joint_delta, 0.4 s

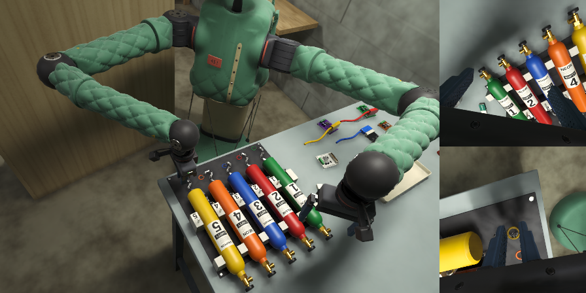R joints 93 29 -88 107 93 -92 -54, 706 14 41, 0 0 -100, -74 -68 0, 19. L joints 113 55 -98 88 103 -101 34, 826 426 222, 0 0 -100, 0 -100 0, 110. Torso joints 456. Camera 1208 184 832, -65 -8 -76, -26 96 12

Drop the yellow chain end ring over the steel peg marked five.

R533422519415534478482481 L500499500500500499500500
